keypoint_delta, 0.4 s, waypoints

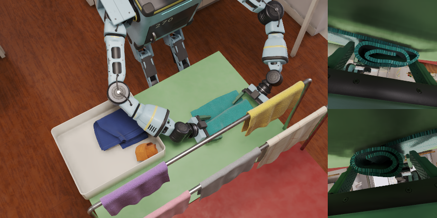R 163 1566 769, 78 52 35, -41 0 91, 104. L 308 1573 860, -68 52 -52, 61 0 -80, 106. Base. Camera 2372, -4 87 49, 100 4 0

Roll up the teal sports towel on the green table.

R500501501492500517509500480 L500502501487500519515500482 B500500500
